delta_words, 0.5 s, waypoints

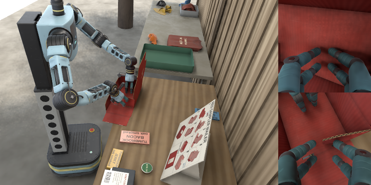R -60 940 1080, 30 85 43, 81 1 -58, 33, tips 19 -24 131, 19 25 131, -19 25 131, -19 -25 131. L -17 968 1232, -2 95 -30, 8 30 95, 13, tips 19 14 131, 19 -15 131, -19 -15 131, -19 14 131. Base. Camera 1770, 4 62 78, 100 -6 0

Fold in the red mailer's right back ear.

R right 51 up 1 away 56 tipnear 1 cw 25 tipleft 1 close 3i500497499m500500500r500500500 L left 1 down 8 away 1 tipaway 0 open 11t500511503i500500500m500500500r500509503 B500500500
